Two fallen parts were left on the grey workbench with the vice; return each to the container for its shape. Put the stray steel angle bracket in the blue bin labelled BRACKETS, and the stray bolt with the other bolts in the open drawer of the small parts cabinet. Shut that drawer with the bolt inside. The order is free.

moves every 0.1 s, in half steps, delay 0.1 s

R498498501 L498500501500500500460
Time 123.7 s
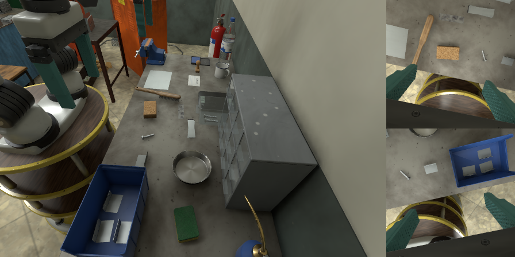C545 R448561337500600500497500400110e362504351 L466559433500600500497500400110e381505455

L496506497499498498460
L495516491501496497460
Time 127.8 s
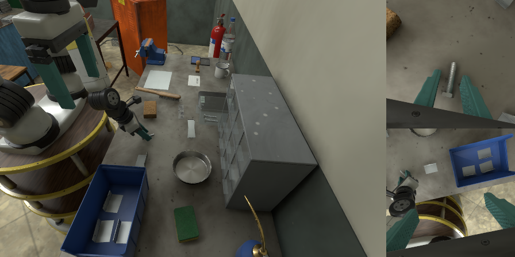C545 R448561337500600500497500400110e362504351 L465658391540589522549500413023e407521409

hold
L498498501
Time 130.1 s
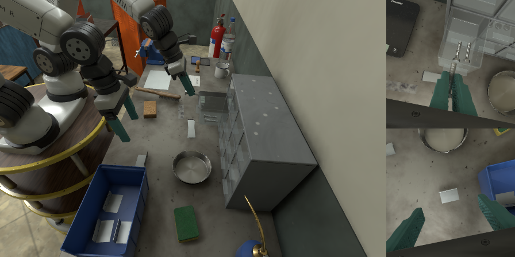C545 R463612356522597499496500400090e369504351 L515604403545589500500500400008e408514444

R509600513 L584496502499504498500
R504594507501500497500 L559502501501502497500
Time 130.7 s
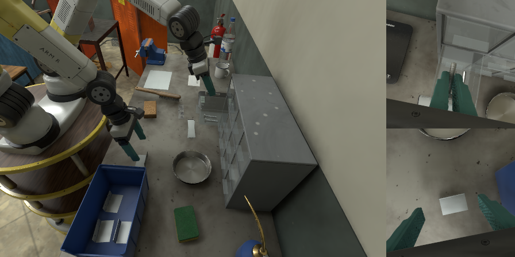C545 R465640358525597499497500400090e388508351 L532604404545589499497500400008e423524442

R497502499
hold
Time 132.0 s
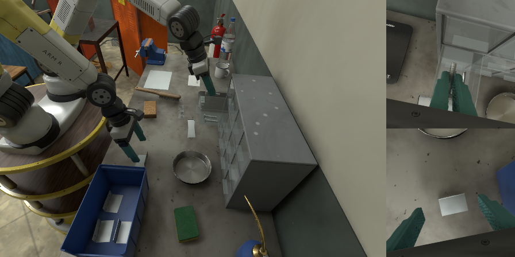C545 R465642358526597499496500400090e390509351 L532604404545589499497500400008e423524441

R509538500 L522546500
R513550500 L531564500
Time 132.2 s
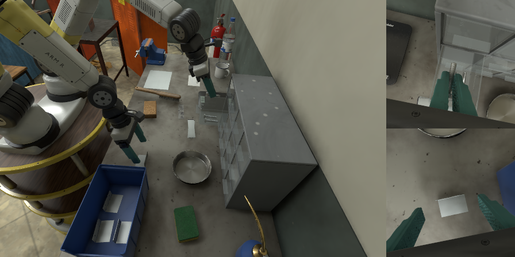C545 R465644358526597499497500400090e392510351 L534606404545589499497500400008e425525441

R512550501 L536572500499500498500e547544496
R507540501500500500460 L533570499
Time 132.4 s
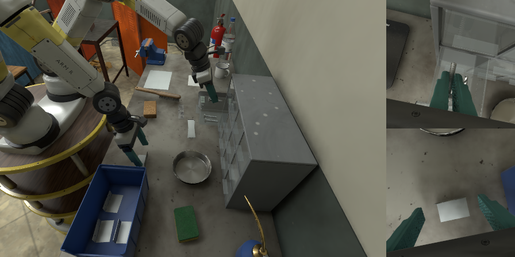C545 R467650358526597499497500400090e398512352 L537614403545589499497500400008e429529440

R505528502500500500460 L527558500
R504518500500500500460 L521542501
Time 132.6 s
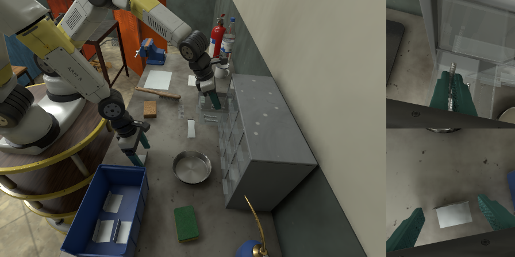C545 R468654358526597499497500400090e403514353 L541622403545589499497500400008e434534439

R503508501 L513528500
R498502501499500498460 L507518501500500500510
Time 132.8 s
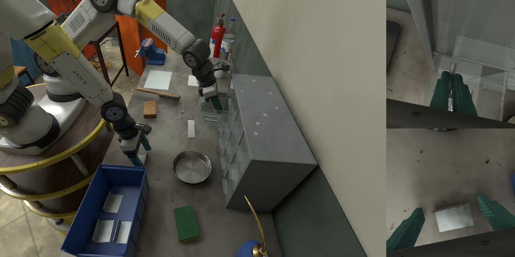C545 R469657358525597499497500400087e406515354 L544627403545589499497500400008e437537438

R498498501499500498460 L503508501500500500508
R497498499500500500490 L501504502
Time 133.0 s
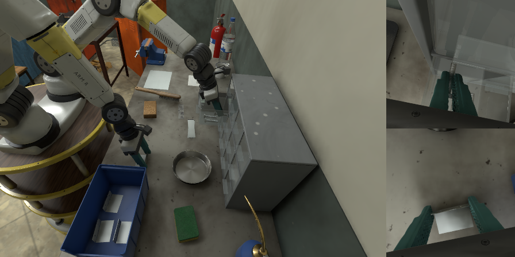C545 R469657358526597499497500400059e406515354 L545630403545589499497500400008e438539438

R498498501500500500490
R498498501500500500490
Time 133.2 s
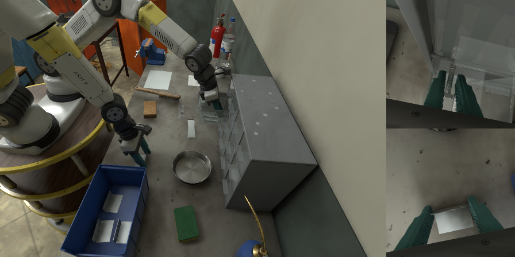C545 R469657358526597499497500400059e406515354 L546630403545589499497500400018e438539438

hold
hold
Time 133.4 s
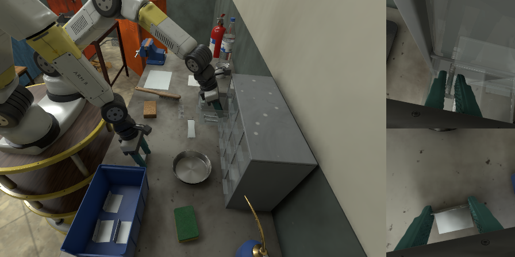C545 R469657358526597499497500400059e406515354 L546630403545589499497500400016e438540438

hold
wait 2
R497486499 L493488499
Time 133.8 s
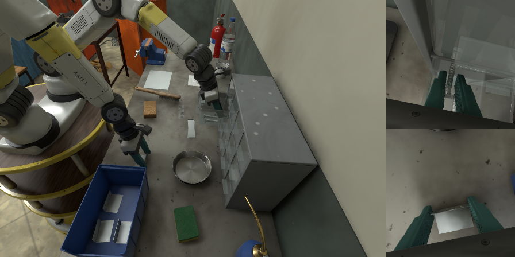C545 R469657358526597499497500400059e406515354 L546630403545589499497500400016e438540438

R498470496 L487474500
R498446492 L474454502
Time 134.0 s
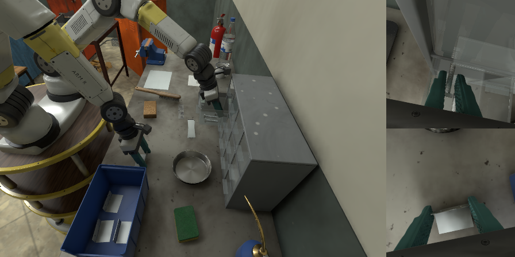C545 R469655358526597499497500400059e405515354 L545629403545589499497500400016e438539438

R498422487 L463436503
R496406484 L456420502
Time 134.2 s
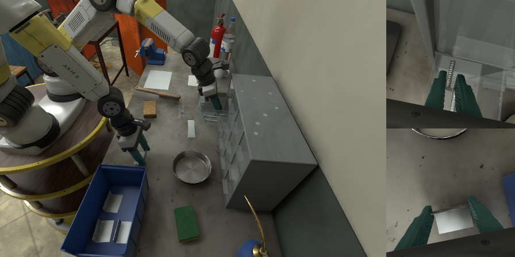C545 R469648356526597499497500400059e400513352 L542623403545589499497500400016e435536439

R498400479 L453414501
R500404464 L449426501500500496500
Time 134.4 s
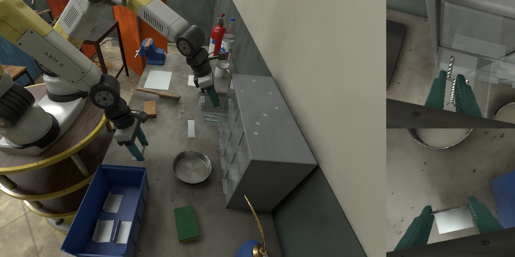C545 R469637354526597499497500400059e391510349 L537614403546589499497500400016e430530440

R498414447 L441444499500500491500
R497432428 L431468492500500482500
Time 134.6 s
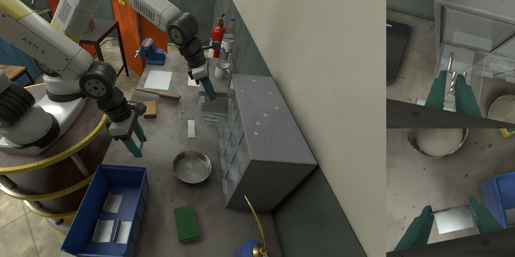C545 R469629351526597499497500400059e383507349 L533608403547588499497500400016e424524441

R498452411 L422490488499500476500
R499476400 L429508489500500478500
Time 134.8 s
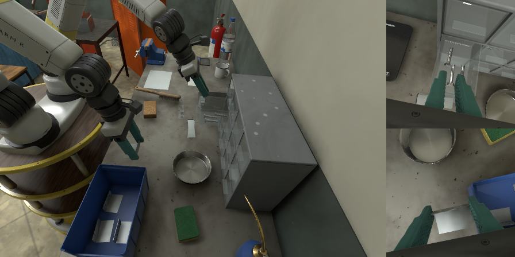C545 R469620341526597499497500400059e378506348 L523604402555584498497500400016e415518442

R499494397 L446522491500500482500
R499504404 L470542495499500489500
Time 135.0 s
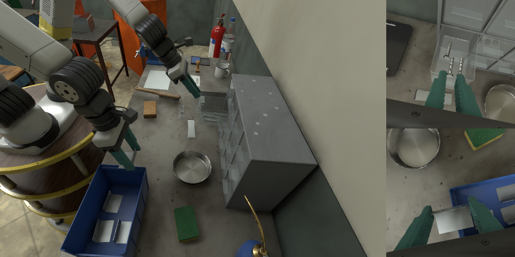C545 R469618329526597499497500400059e377506346 L516605401562579498497500400016e406513441

R498504416 L490554498
R499502440499500498500 L500546500
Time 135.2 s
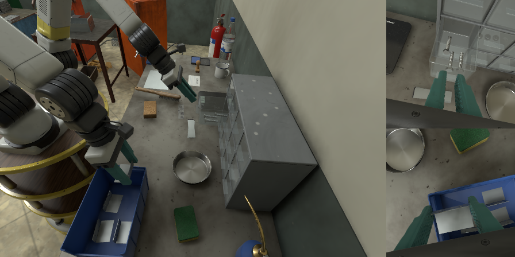C545 R469619321526597500497500400059e379507344 L514609400564577498497500400016e403512438

R498500465 L501530502e519510488
R496498484 L499512503e513506498
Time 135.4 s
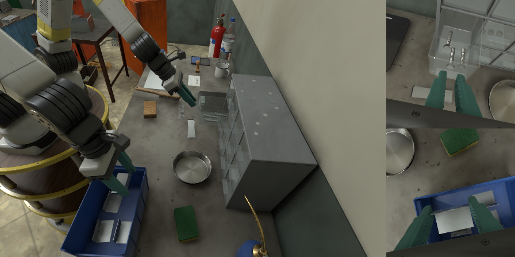C545 R469619313526597500497500400059e380508342 L515615400564577498497500400016e405513435

L496504502e506504499
Le504502500
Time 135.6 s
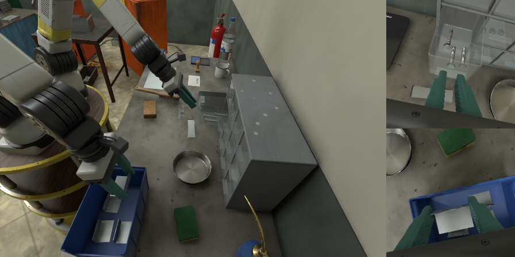C545 R469619312526597499497500400059e381508341 L515617400564577498497500400016e406514435

hold
hold
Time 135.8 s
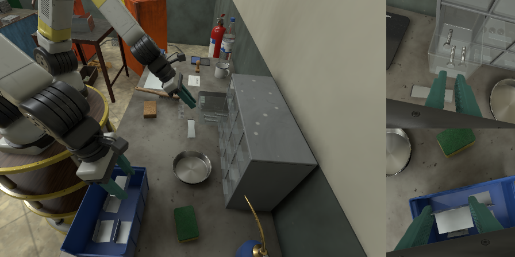C545 R469619311526597499497500400059e381508341 L514617400564577498497500400016e406514435

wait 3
R499498503
hold
R497498504
hold
R498502501 L504498503
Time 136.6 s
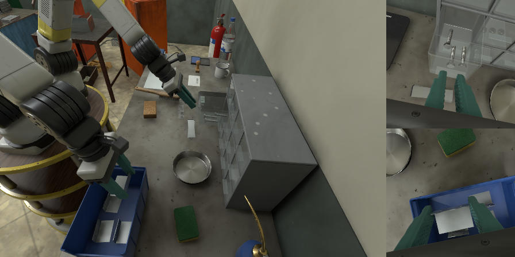C545 R469619312526597499497500400059e381508341 L514617400564577498497500400016e406514435

R498514501 L514498502
R498532501 L528498502
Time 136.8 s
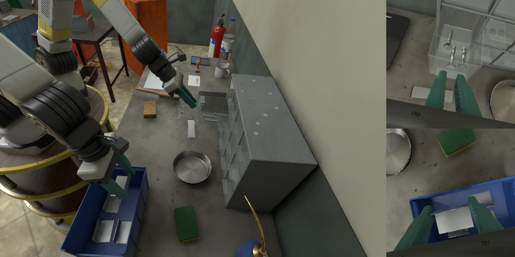C545 R469620312526596499497500400059e381509341 L515617400564577498497500400016e406514435

R498554501 L538498501
R497574504 L549498500
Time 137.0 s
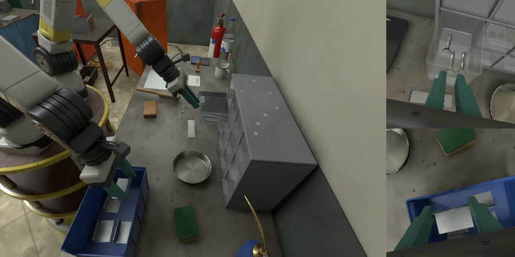C545 R469625312526596499497500400059e382509340 L519617400564577498497500400016e409515435

R497586504 L560498499
R496588502 L567498500
